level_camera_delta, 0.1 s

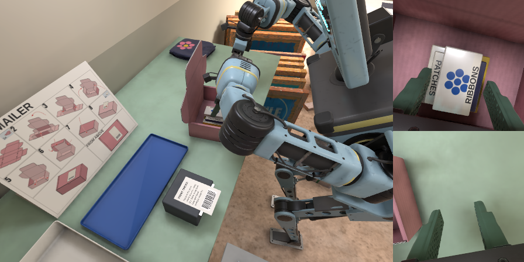R 155 501 840, -20 98 5, 26 1 97, 40. L 70 576 631, -30 95 8, 25 0 97, 66. Base. Camera 641, -1 75 66, 100 2 0

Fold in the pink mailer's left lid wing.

R500500500 L497449484501500497500 B500500500
